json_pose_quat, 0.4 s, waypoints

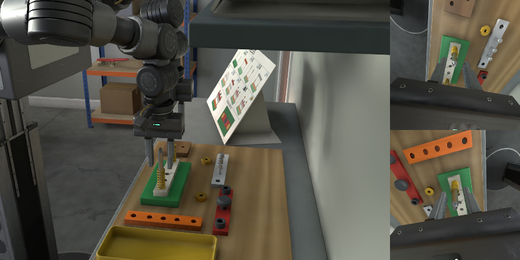R 509 -149 121, 0 0 -100, -98 -18 0, 36. L 483 -10 160, 1 0 -100, 98 19 1, 36. Base. Camera 873 -951 588, -30 87 -40, 94 33 1
{"right": {"position": [0.509, -0.149, 0.121], "rotation": [0.000, -0.769, 0.639, 0.000], "gripper": 0.036}, "left": {"position": [0.483, -0.010, 0.160], "rotation": [0.001, 0.637, 0.771, 0.003], "gripper": 0.036}, "base": [0.000, 0.000, 0.000]}

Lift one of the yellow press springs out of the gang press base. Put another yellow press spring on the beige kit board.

{"right": {"position": [0.509, -0.148, 0.119], "rotation": [0.000, -0.769, 0.639, 0.001]}, "left": {"position": [0.483, -0.011, 0.120], "rotation": [0.001, 0.637, 0.771, 0.001]}}
